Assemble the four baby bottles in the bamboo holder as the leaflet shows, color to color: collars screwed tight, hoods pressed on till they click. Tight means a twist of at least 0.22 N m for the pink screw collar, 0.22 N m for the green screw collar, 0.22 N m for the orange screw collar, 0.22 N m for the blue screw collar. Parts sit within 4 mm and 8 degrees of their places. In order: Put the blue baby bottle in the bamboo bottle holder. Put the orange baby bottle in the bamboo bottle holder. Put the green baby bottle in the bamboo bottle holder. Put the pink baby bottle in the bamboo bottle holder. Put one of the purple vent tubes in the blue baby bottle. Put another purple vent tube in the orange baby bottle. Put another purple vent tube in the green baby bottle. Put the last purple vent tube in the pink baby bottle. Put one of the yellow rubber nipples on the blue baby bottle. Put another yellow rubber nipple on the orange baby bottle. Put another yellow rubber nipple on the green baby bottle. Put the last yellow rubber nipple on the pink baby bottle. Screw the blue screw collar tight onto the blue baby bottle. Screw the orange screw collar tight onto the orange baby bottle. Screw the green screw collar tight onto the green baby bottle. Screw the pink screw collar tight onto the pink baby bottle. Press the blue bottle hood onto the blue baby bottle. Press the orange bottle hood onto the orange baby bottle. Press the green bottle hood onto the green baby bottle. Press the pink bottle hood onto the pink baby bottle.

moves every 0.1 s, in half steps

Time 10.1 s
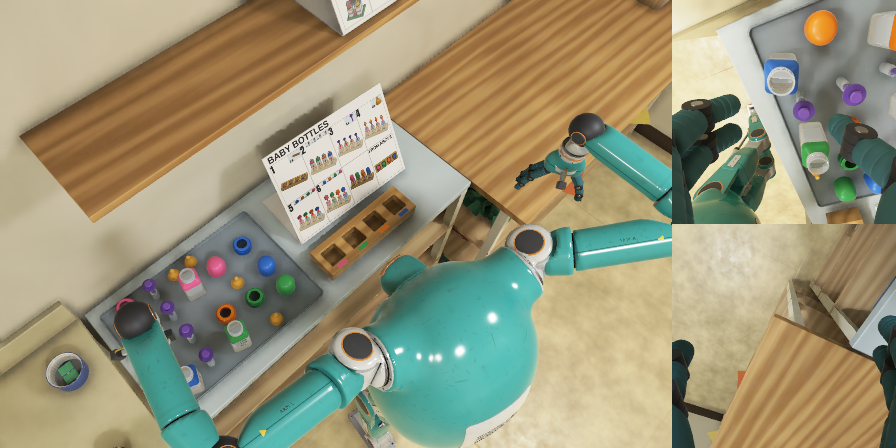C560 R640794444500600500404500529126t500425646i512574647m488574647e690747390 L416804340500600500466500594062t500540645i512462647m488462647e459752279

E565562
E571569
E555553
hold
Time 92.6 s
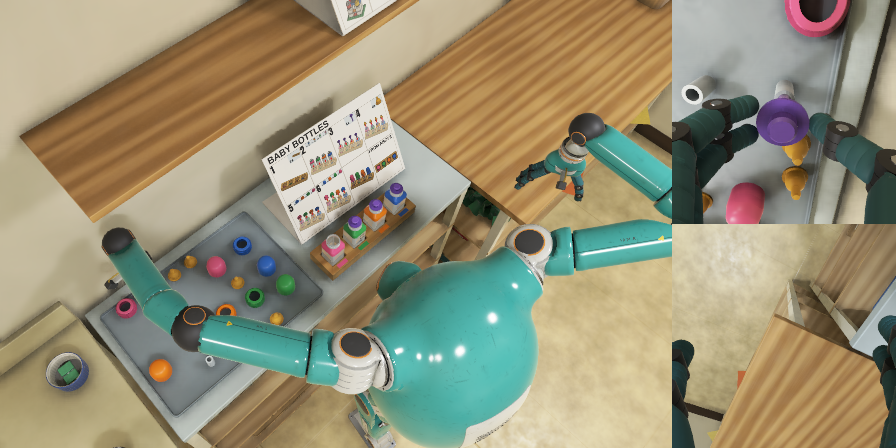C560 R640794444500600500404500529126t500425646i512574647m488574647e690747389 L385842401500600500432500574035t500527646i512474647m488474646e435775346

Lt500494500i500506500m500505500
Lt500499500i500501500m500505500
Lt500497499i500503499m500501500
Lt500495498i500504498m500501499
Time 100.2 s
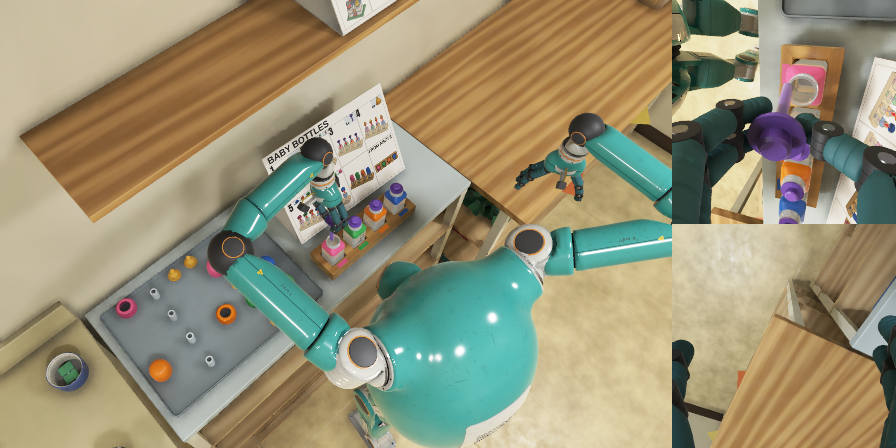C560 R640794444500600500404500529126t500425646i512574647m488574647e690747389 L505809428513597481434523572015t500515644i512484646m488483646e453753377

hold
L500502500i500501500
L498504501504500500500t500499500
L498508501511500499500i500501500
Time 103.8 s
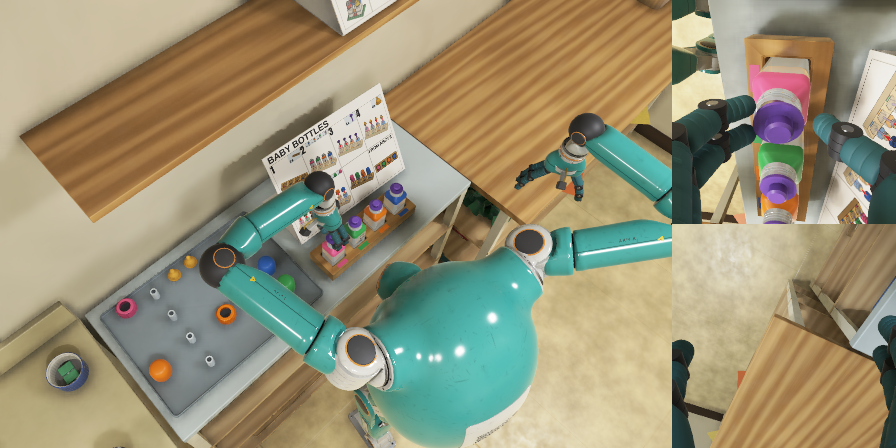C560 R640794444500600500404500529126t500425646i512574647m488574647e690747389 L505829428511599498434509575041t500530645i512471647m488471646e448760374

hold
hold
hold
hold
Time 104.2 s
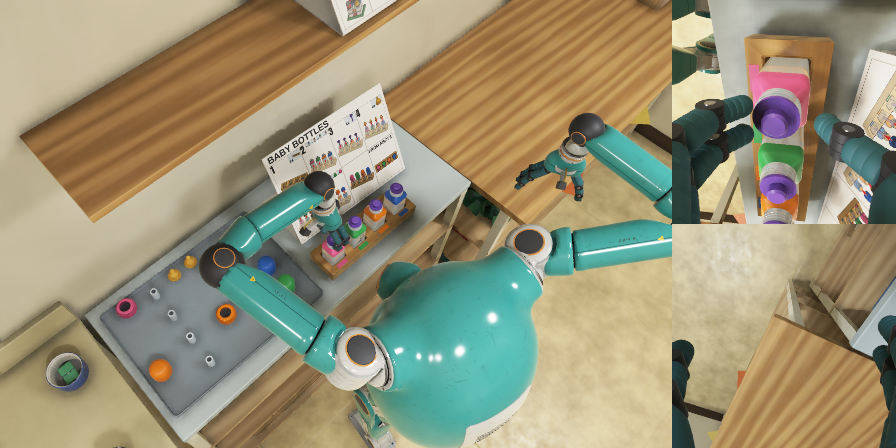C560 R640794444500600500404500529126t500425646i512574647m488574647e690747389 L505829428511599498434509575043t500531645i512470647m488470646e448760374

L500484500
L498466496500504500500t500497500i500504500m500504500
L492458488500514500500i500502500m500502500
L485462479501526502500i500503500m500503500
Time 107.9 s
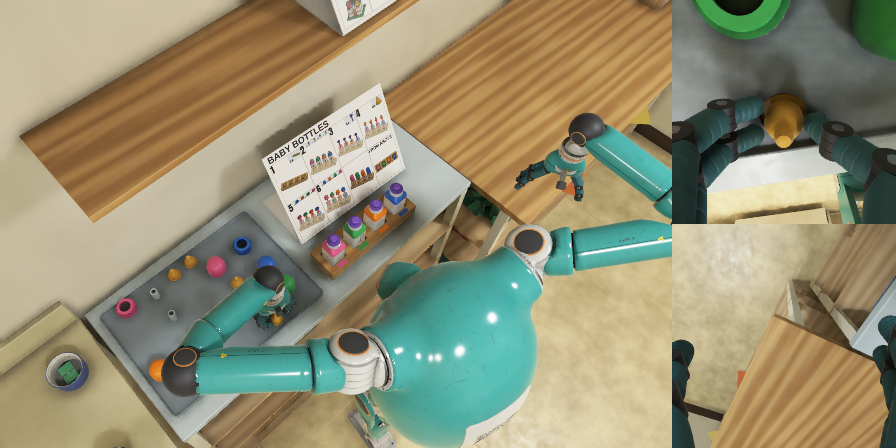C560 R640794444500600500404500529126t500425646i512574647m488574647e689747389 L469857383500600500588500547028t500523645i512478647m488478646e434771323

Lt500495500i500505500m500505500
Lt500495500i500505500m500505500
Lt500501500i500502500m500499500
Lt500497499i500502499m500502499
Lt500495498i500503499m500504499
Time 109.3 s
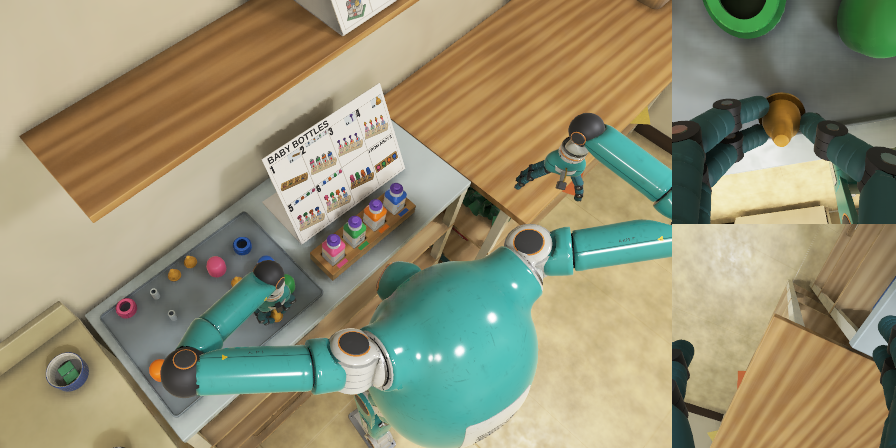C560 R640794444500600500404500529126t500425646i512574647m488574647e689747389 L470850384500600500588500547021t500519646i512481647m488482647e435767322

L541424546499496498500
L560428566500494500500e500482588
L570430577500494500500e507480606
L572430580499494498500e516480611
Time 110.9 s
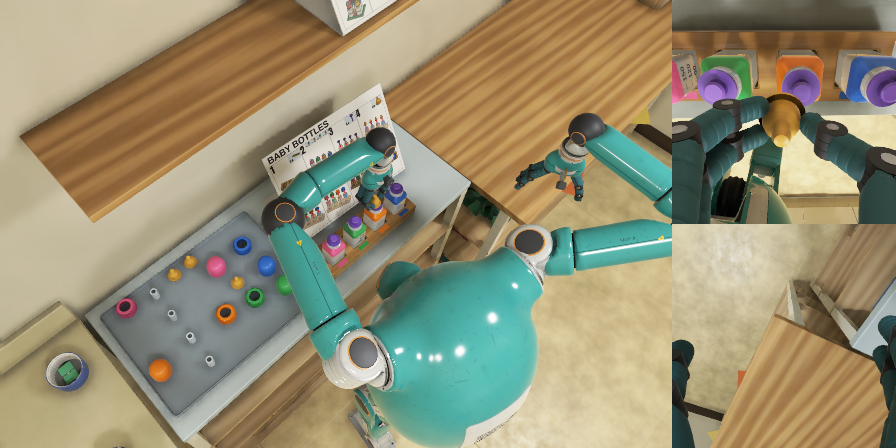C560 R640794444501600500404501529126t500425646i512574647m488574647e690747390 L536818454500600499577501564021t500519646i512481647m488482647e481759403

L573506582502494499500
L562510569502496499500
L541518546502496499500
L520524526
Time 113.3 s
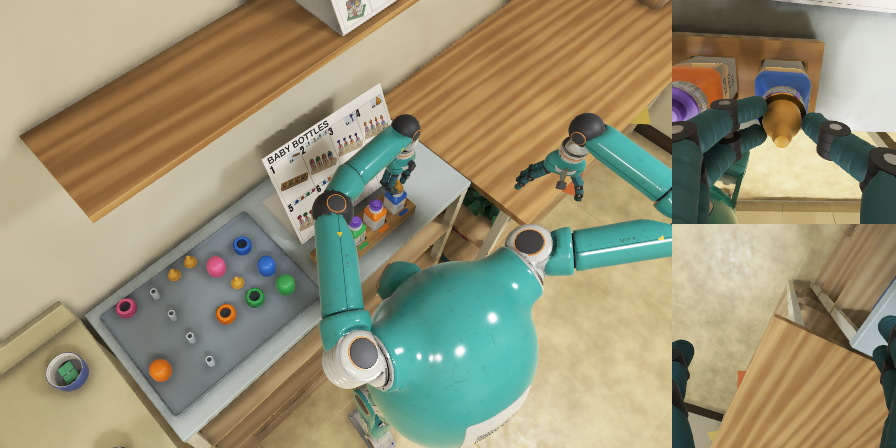C560 R640794444500600500404500529126t500425646i512574647m488574647e690747390 L551827470500600500574500567025t500522646i512479646m488480647e504767411

Lt500504500
hold
L498498501
L498484501
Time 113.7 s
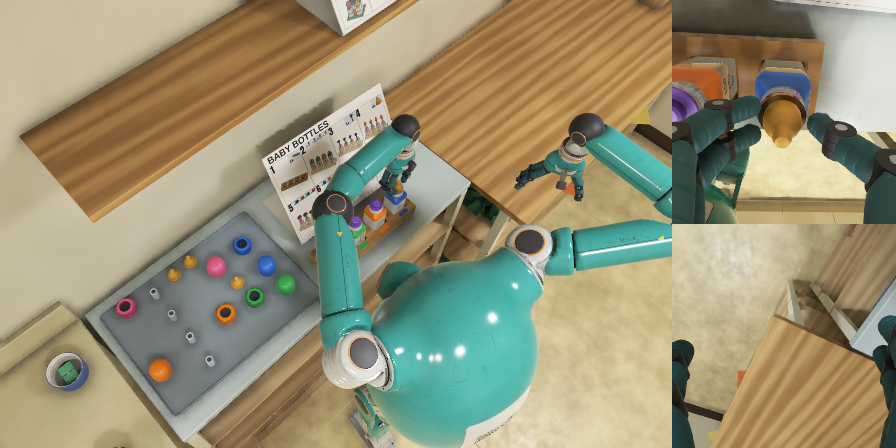C560 R640794444500600500404500529126t500425646i512574647m488574647e690747389 L551827470500600500574500567033t500526646i512476647m488476647e504767411

L500464500
L496444497
L487434493t500501500i500498500m500498500
L466450481
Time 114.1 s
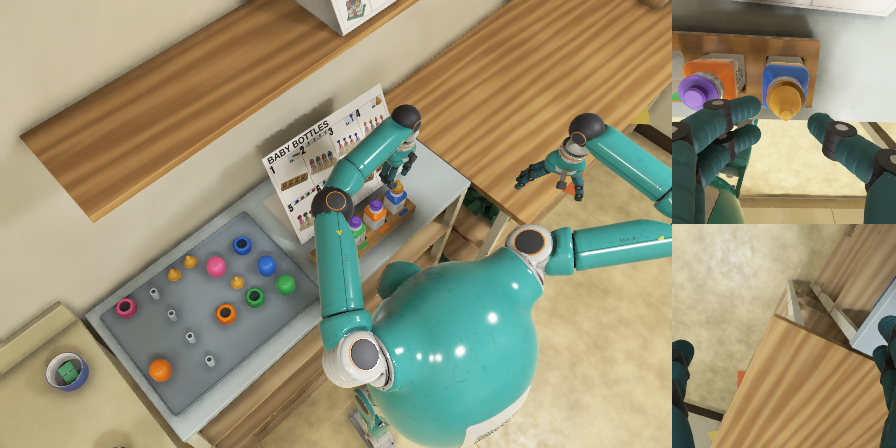C560 R640794444500600500404500529126t500425646i512574647m488574647e690747389 L550816470500600500574500567033t500526646i512475647m488475647e504761410

L444474470
L419492456
L401502447
L394510441
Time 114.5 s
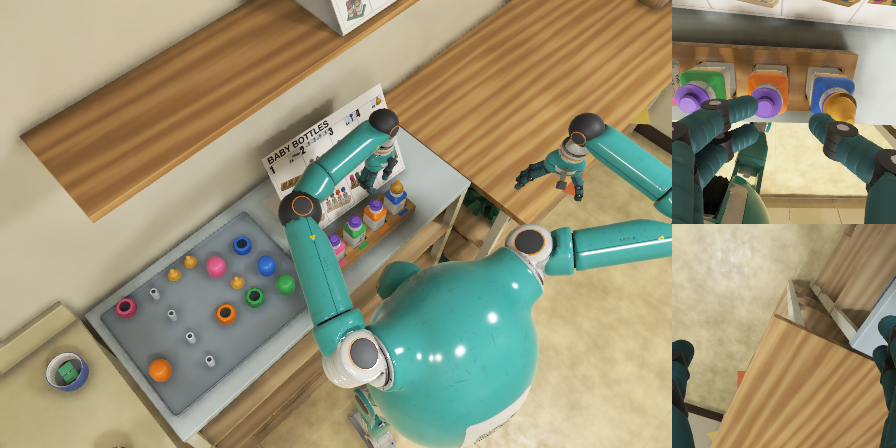C560 R640794444500600500404500529126t500425646i512574647m488574647e690747389 L533813461500600500574500567036t500527646i512474647m488474647e483758403

L393514440
L394516441499500503500e404500434
L392516442e413500430
L391516441e418504423
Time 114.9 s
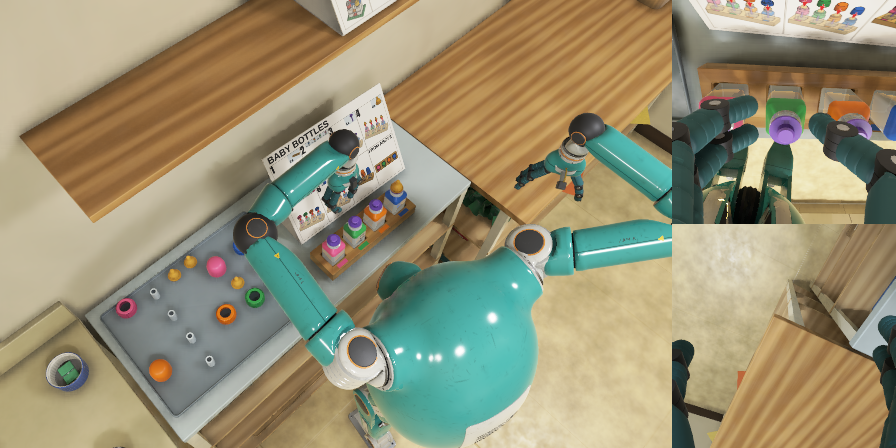C560 R640794444500600500404500529126t500425646i512574647m488574647e690747389 L513816449500600500574500567036t500527646i512474647m488474647e462759389

L391518441
L394522441
L396528441
L397536442
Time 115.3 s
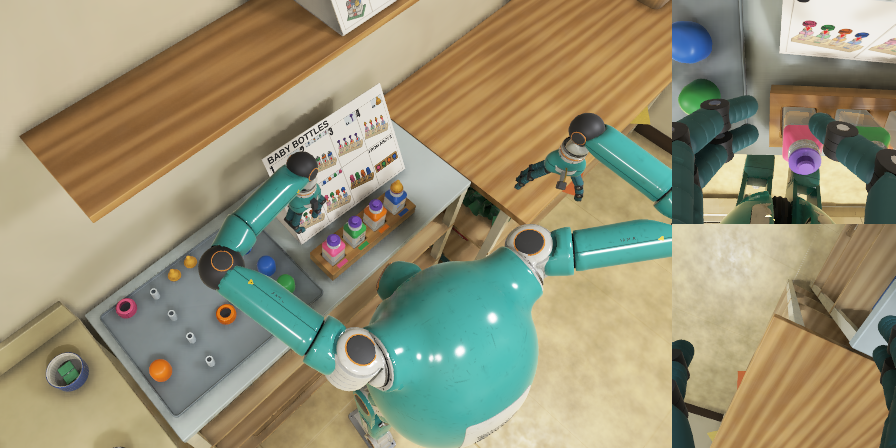C560 R640794444500600500404500529126t500425646i512574647m488574647e690747389 L486821435500600500574500567036t500527646i512474647m488474647e446761371

L398544444501500502500
L400548443
L400546443e471512421
L400546443e479508423
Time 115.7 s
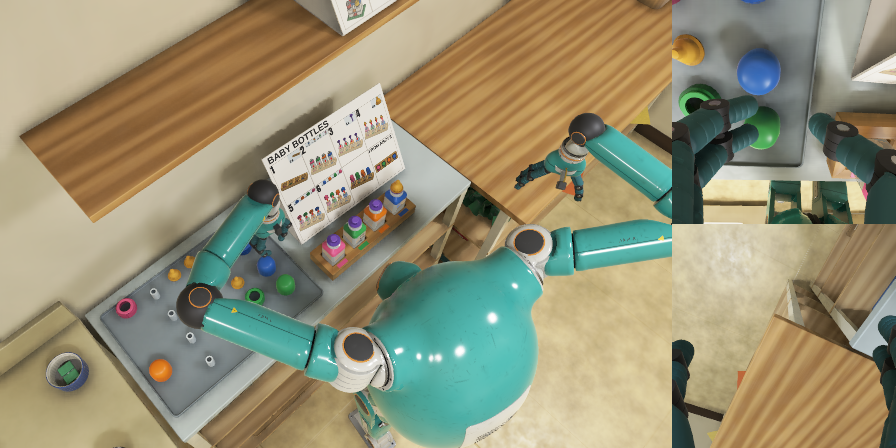C560 R640794444500600500404500529126t500425646i512574647m488574647e690747389 L464831423500600500574500567036t500527646i512474647m488474647e438765352

L400546445
L413540452
L426540457
L449530470
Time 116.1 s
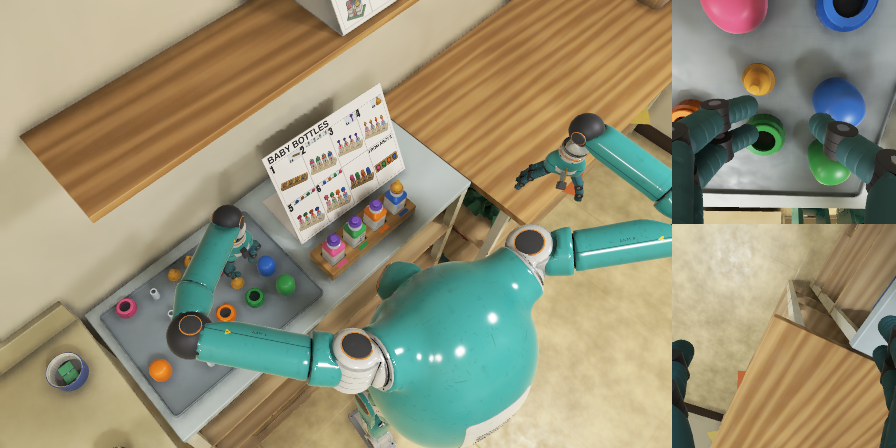C560 R640794444500600500404500529126t500425646i512574647m488574647e690747390 L444840412501600500574499567036t500527646i512474647m488474647e435768339

L469522482
L486512494
hold
L500500500
hold
L502502499
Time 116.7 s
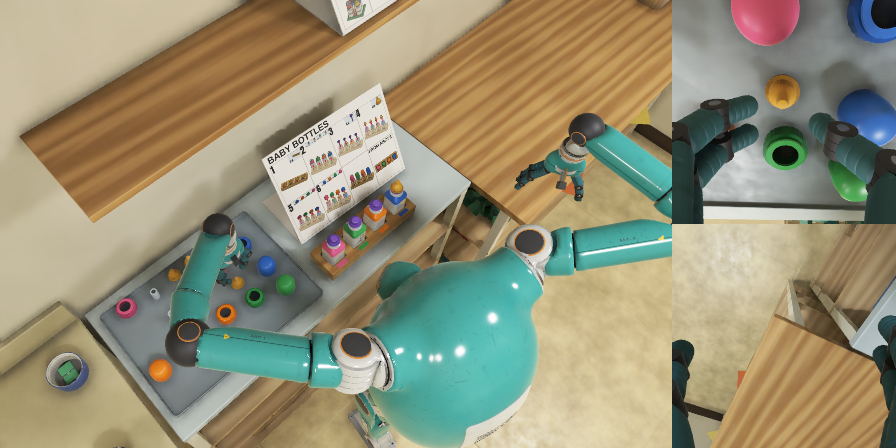C560 R640794444500600500404500529126t500425646i512574647m488574647e690747390 L440843410500600500574500567036t500527646i512474647m488474647e434769337

L502520499
L500538500
L498550501
L498554501
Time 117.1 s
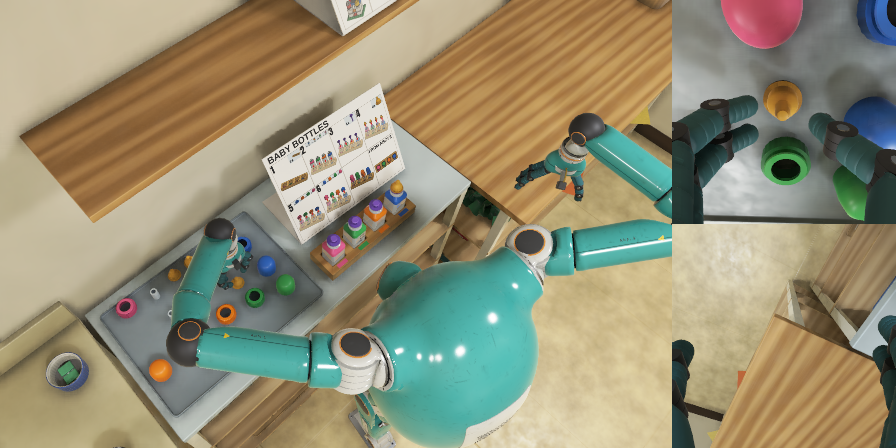C560 R640794444500600500404500529126t500425646i512574647m488574647e690747390 L440850410501600500574500567036t500527646i512474647m488474647e434773338

L500544500
L500528500
L500512500
hold
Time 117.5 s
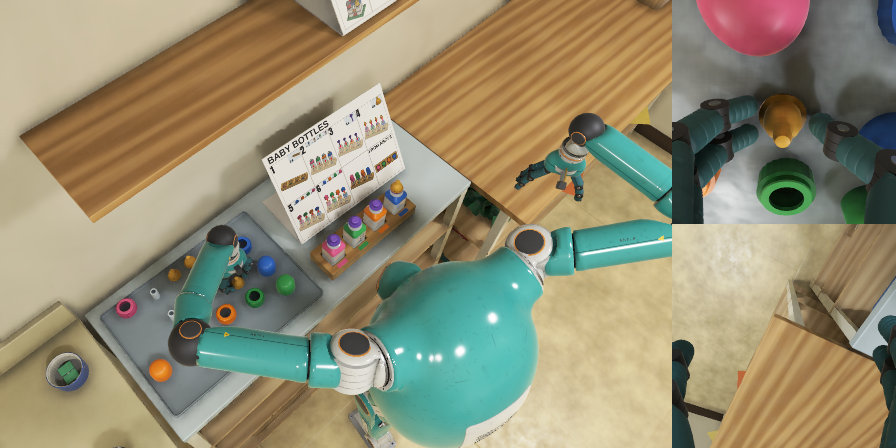C560 R640794444500600500404500529126t500425646i512574647m488574647e690747390 L440857410501600500574499567036t500527646i512474647m488474647e434776339

hold
Lt500494500i500505500m500505500
hold
Lt500494500i500505500m500505500
Lt500494500i500505500m500505500
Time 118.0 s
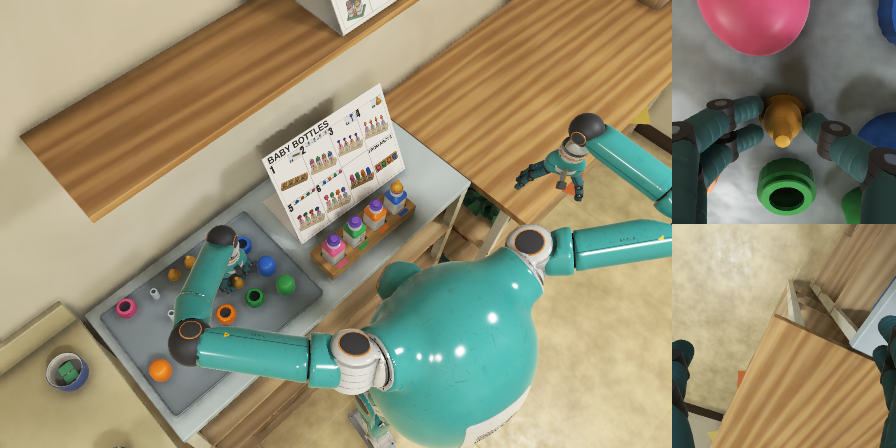C560 R640794444500600500404500529126t500425646i512574647m488574647e690747390 L440857410501600500574499567026t500521646i512478647m488478647e434776339

Lt500494500i500505500m500505500
Lt500494500i500505500m500505500
Lt500500499i500502500m500500499
L500502500t500495498i500502499m500503499
Lt500493497i500504498m500505498
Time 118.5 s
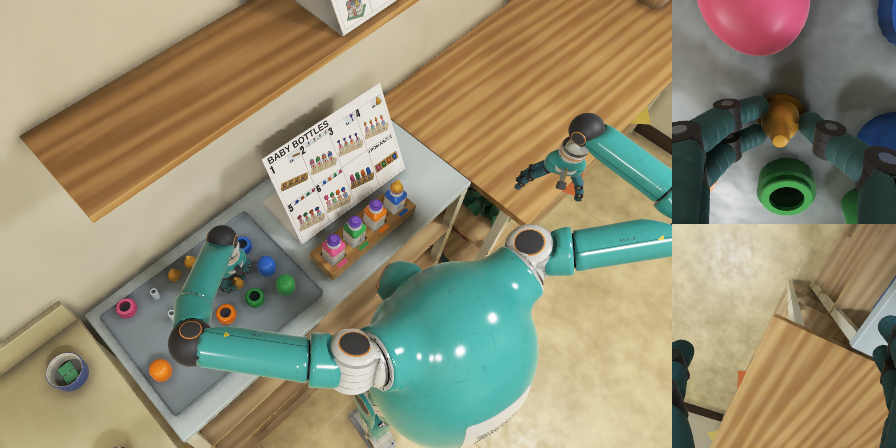C560 R640794444500600500404500529126t500425646i512574647m488574647e690747390 L440857410501600500574499567020t500518646i512481646m488480647e434776339

hold
Lt500494498
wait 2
L500482500
L503462501
L510438506e502466499
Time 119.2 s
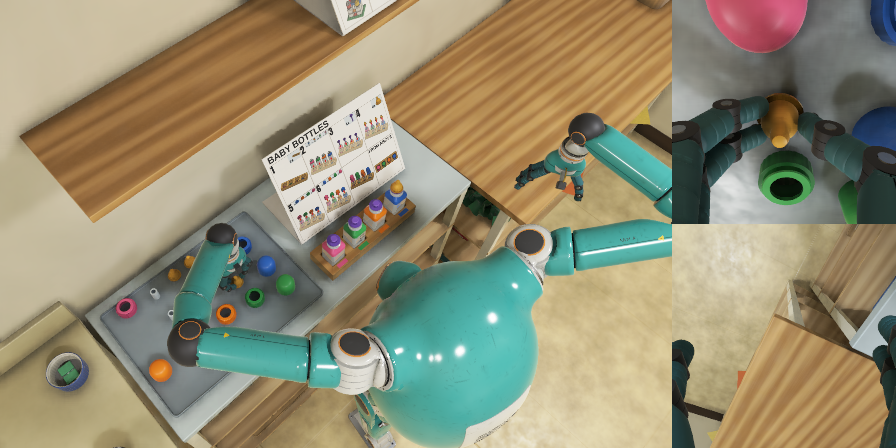C560 R640794444500600500404500529126t500425646i512574647m488574647e690747390 L440854410500600500574500567020t500518646i512481646m488480647e434774338

L524424512
L552426527
L579436541
L596446548
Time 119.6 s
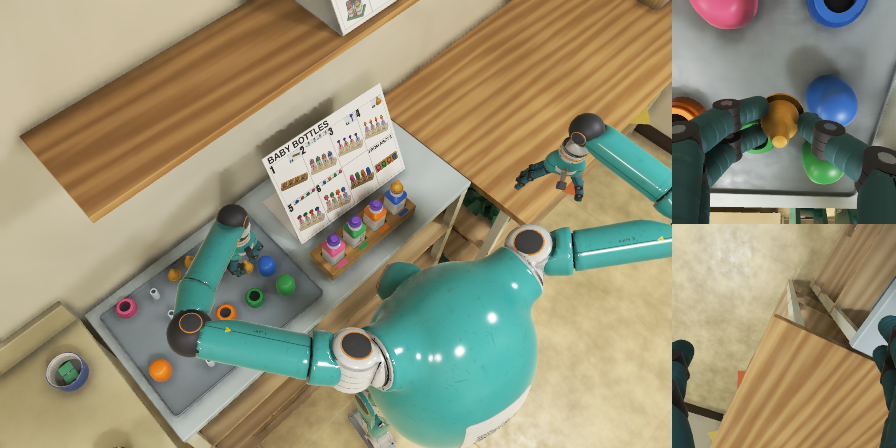C560 R640794444500600500404500529126t500425646i512574647m488574647e689747389 L451838415500600500574500567020t500518646i512481646m488480647e435768342

L602448551
L606448554
L605450552e530476581
L605450552499500498500e538474584
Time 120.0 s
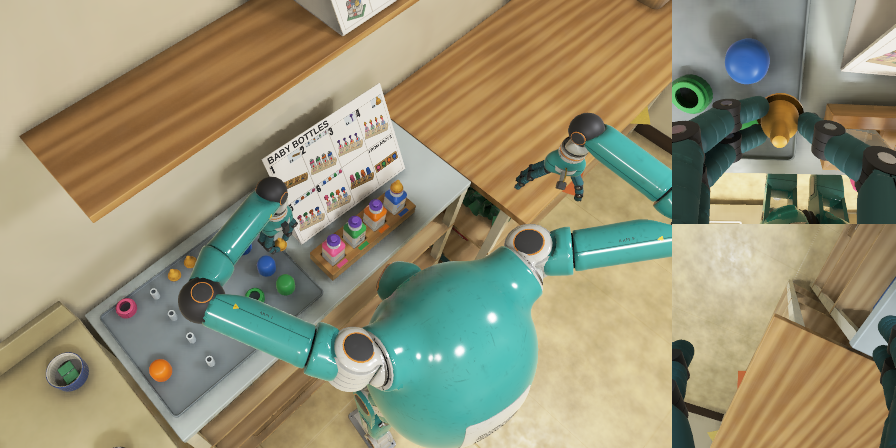C560 R640794444500600500404500529126t500425646i512574647m488574647e689747389 L474826426500600500574500567020t500518646i512481646m488480647e440764359

L605452552e544476583
L608464553
L610476554
L611488556
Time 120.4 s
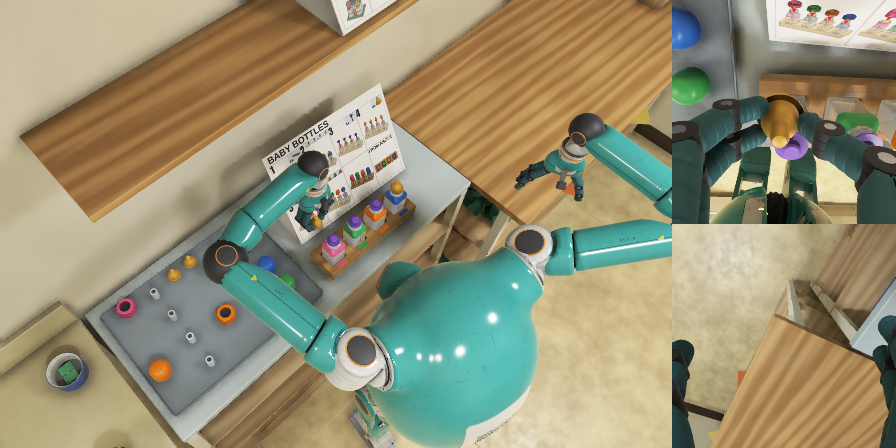C560 R640794444500600500404501529126t500425646i512574647m488574647e690747390 L498818438500600500574500567020t500518646i512481646m488480647e452760378

L611492556
L613496555
L613498555501500497500
L600502548
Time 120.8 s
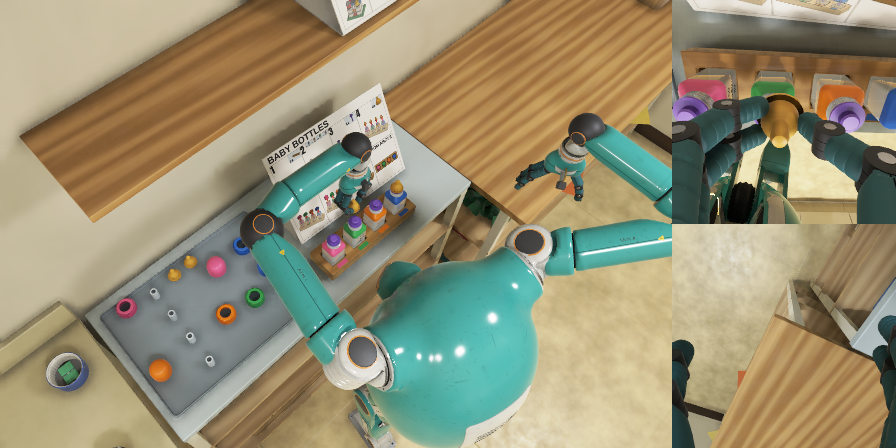C560 R640794444500600500404501529126t500425646i512574647m488574647e690747390 L523817450500600500574500567020t500518646i512481646m488480647e470759396

L580508538
L551518526
L527524513500500500500
L509516504
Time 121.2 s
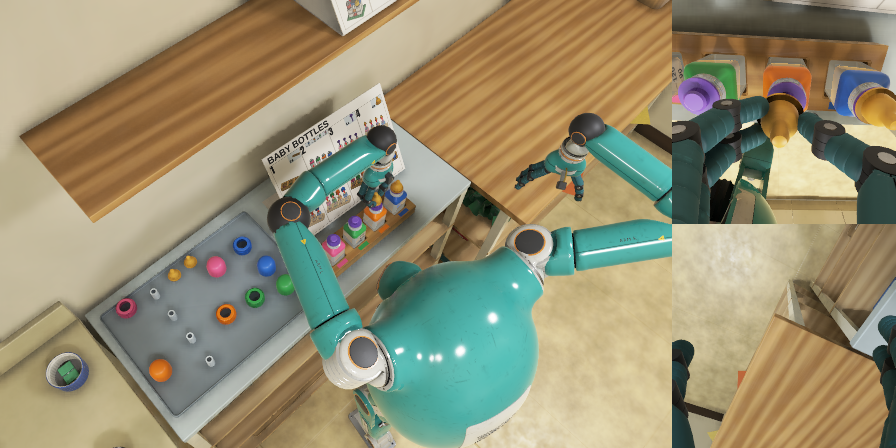C560 R640794444500600500404500529126t500425646i512574647m488574647e690747390 L535820455500600500574500567020t500518646i512481646m488480647e481762403

hold
hold
L501510502
L503518505
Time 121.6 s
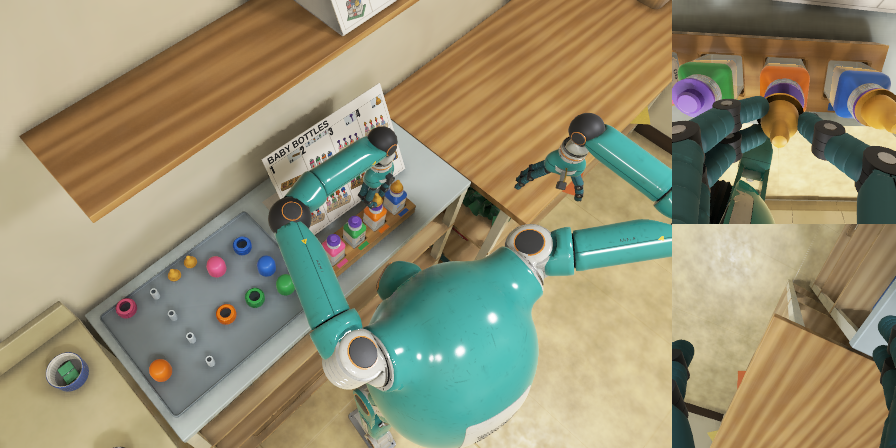C560 R640794444500600500404500529126t500425646i512574647m488574647e690747389 L535821456500600500574500567020t500518646i512481646m488480647e481762403

L502522504
L501520502
L500516500
L500512500
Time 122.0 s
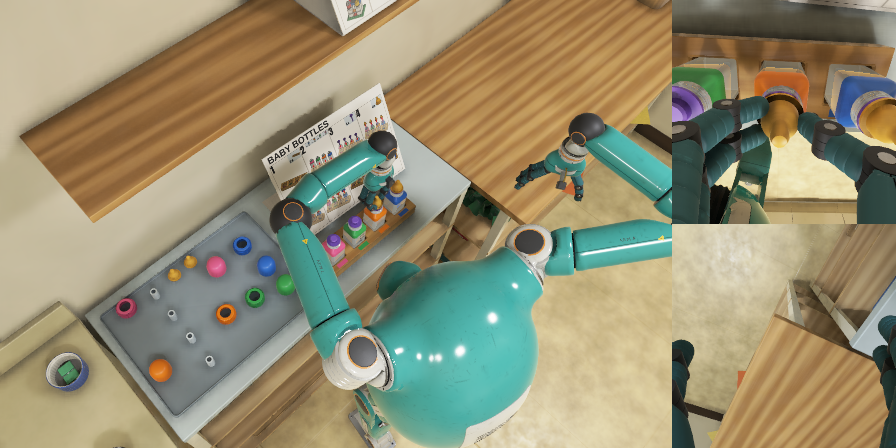C560 R640794444500600500404500529126t500425646i512574647m488574647e690747390 L536826456500600500574500567020t500518646i512481646m488480647e482765404

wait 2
Lt500496498i500502499m500504499
L498500501t500499500i500501500m500501500
Lt500501500i500499500m500499500
Lt500502500i500498500m500498500
L500500500t500503500i500496500m500496500
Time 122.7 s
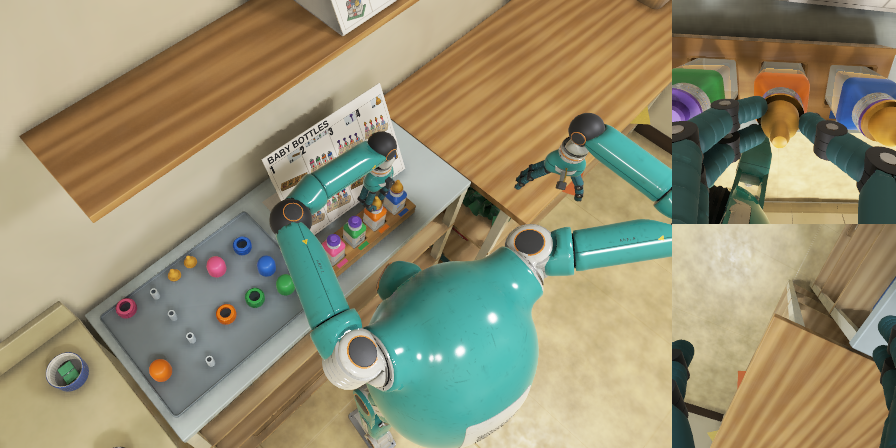C560 R640794444500600500404500529126t500425646i512574647m488574647e690747390 L536827456500600500574500567023t500519646i512480646m488479647e481765404

Lt500504500i500495500m500495500
Lt500506500
Li500498500m500499500
L500496500
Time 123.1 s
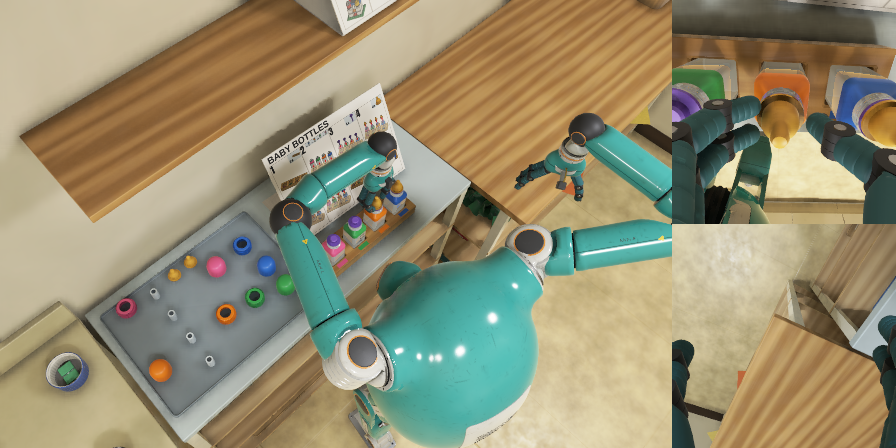C560 R640794444500600500404500529126t500425646i512574647m488574647e690747390 L536827456500600500574500567033t500525646i512476646m488475647e481765404

L500482500
L500464500
L495446498500496500500
L486436494500490500500t500501500i500498500m500499500
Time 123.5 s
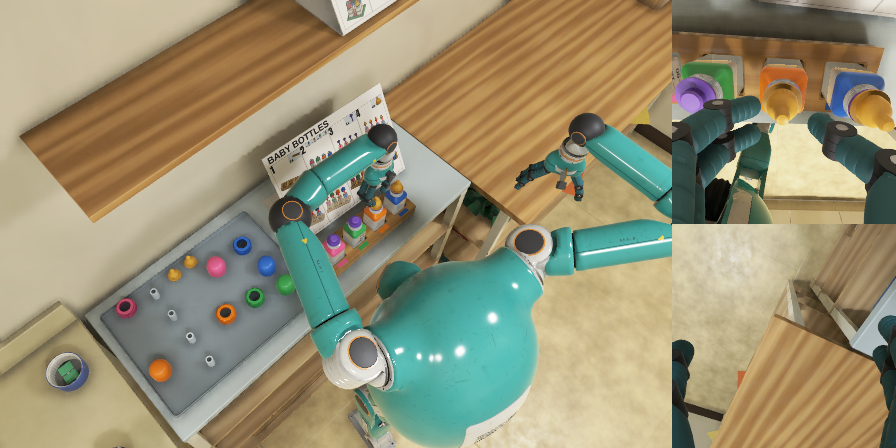C560 R640794444500600500404500529126t500425646i512574647m488574647e690747390 L535818456500600500572500569033t500526646i512476646m488475647e481761403

L467450483500476500500
L444474474500462500500e452474466
L418496466498448501500m500499500
L401506458498436501500
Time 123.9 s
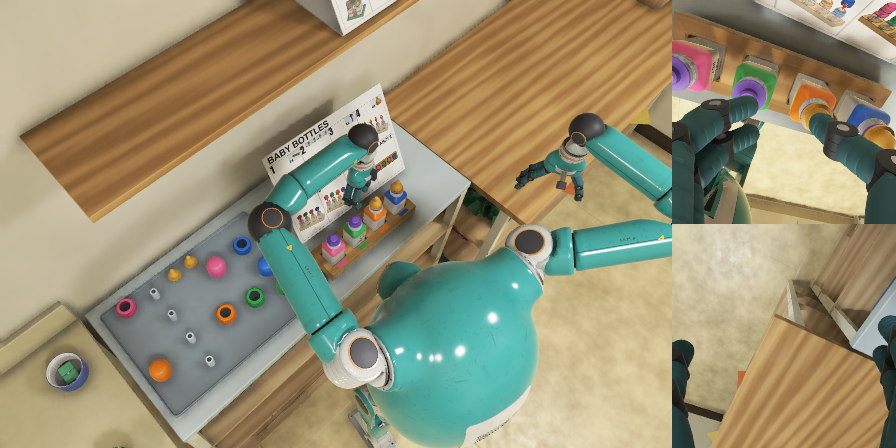C560 R640794444500600500404500529126t500425646i512574647m488574647e690747390 L521813450500600500546500589035t500527646i512474646m488474647e471755396

L394516455498432501500
L393522458498432501500
L393524462498432501500
L392526463496432502500
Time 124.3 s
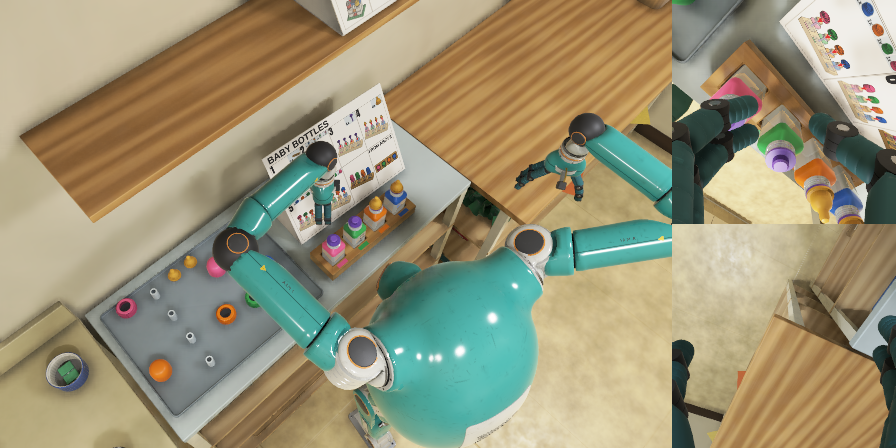C560 R640794444500600500404500529126t500425646i512574647m488574647e690747389 L500817442500600501502499600035t500527646i512474646m488474647e455756381

L391528466498430501500
L390528468498430501500e458504434
L388528469498432501500e464504438
L390528473498432501500e469508444
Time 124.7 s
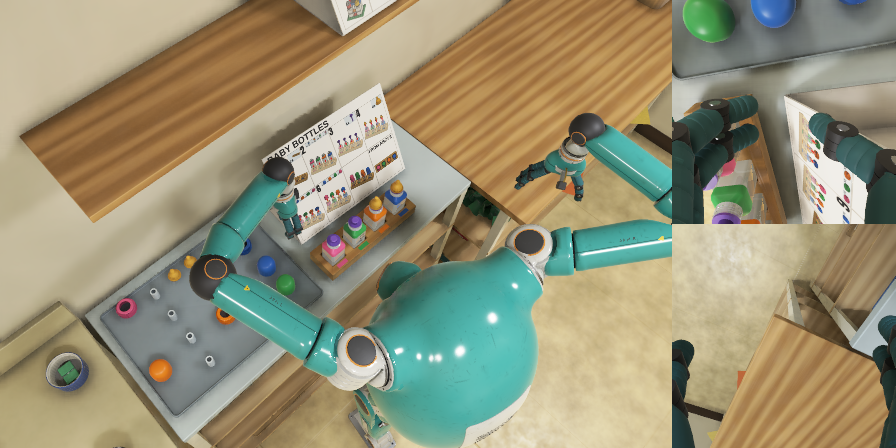C560 R640794444500600500404500529126t500425646i512574647m488574647e690747389 L472824434501600500445500584036t500527646i512474646m488474647e445758366

L388530474498432501500
L387530476499432503500
L388530478499432503500
L389530480498432501500
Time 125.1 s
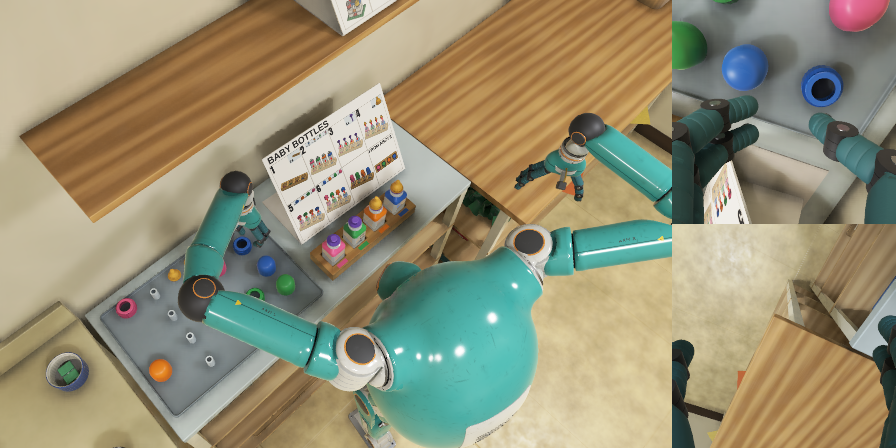C560 R640794444500600500404500529126t500425646i512574647m488574647e690747389 L447830430500600500410500545036t500527646i512474646m488474647e440761357

L388530483500430500500
L387530485500430500500
L386530488498432501500
L390530491499434503500
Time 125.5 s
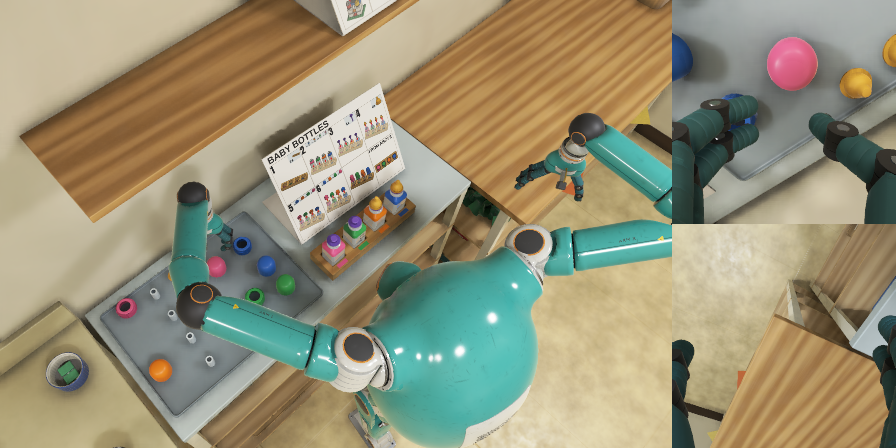C560 R640794444500600500404500529126t500425646i512574647m488574647e690747389 L422837427501600500400501493036t500527646i512474646m488474647e438766355

L400528492499440503500
L417526495499448503500
L440524497501462502500
L463518498501478502500
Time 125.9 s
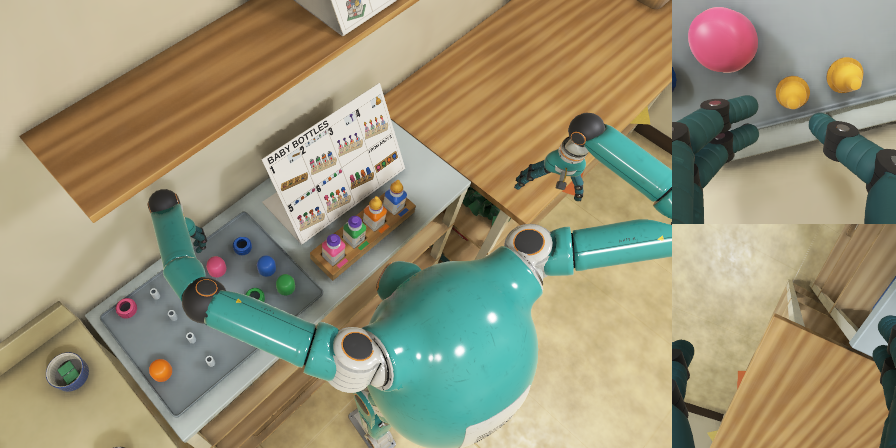C560 R640794444500600500404500529126t500425646i512574647m488574647e690747389 L406842427500600500409500459036t500527646i512474646m488474647e439772360

L482510500500490500500
hold
hold
hold
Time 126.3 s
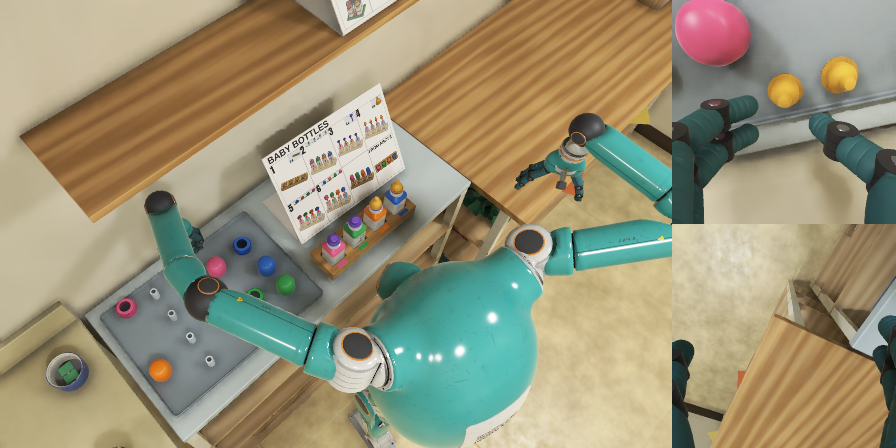C560 R640794444500600500404500529126t500425646i512574647m488574647e690747389 L404843427501600500410501457036t500527646i512474646m488474647e439773361

L500498500501508502500
L502498499500516500500
L502498499500520500500
L500498500500520500500
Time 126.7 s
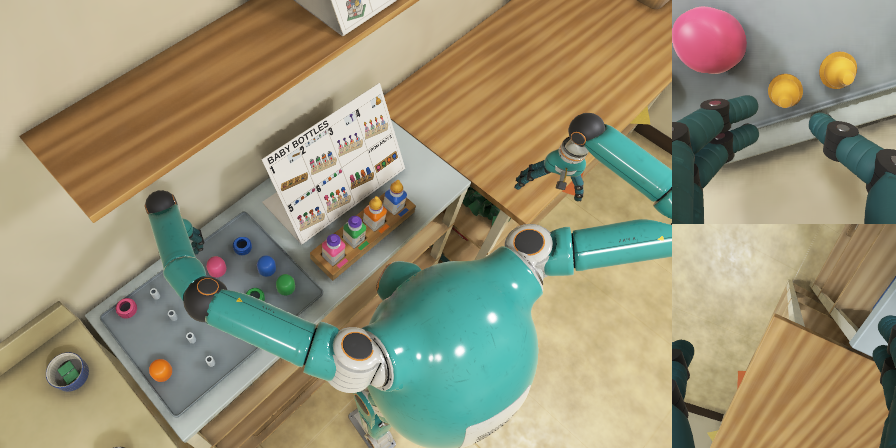C560 R640794444500600500404500529126t500425646i512574647m488574647e690747389 L405842426500600500405500468036t500527646i512474646m488474647e439773361

hold
hold
hold
L500520500
